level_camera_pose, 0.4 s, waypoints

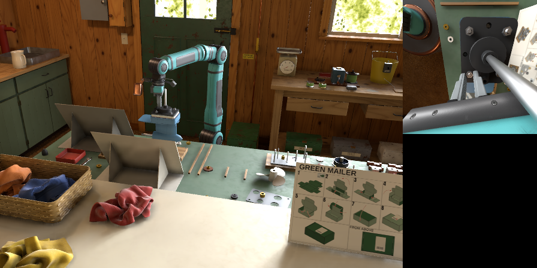R -222 684 1883, 0 100 1, 0 1 -100, 17. Base. Camera 967, 1 41 91, 100 -2 0
R445671721500600501500501400017 B500500500

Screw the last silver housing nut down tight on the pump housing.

R445671721501600500448500414006
